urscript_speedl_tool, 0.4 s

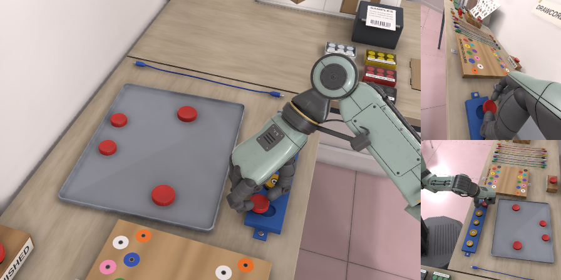R 120 653 526, 0 100 0, -88 0 -47, 16, tips 22 31 129, 23 79 131, 8 53 86, -13 49 77. Camera 681, 4 69 72, 100 -5 0

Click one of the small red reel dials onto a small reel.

speedl(in_tool([0.020, -0.025, -0.016, 0.00, 0.00, 0.00]), a=5)
rq_move(253)
set_thumb([0.000, 0.005, -0.002])
set_index([0.001, -0.008, -0.004])
set_middle([0.000, 0.000, -0.006])
set_ring([0.000, 0.003, -0.007])
